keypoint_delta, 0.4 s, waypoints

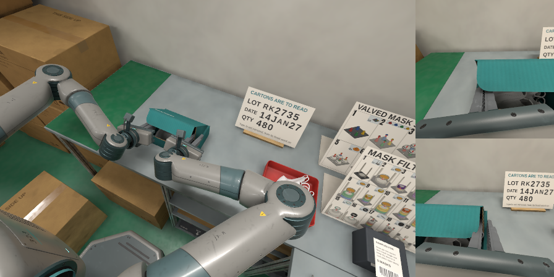R 6 645 490, 35 48 80, 89 10 -45, 12. L -179 658 564, 32 48 82, 94 -10 -31, 2. Base. Camera 750, 6 80 60, 100 -7 0

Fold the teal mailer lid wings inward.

R495488503498532482504531474 L501502497497504498506503496 B500500500
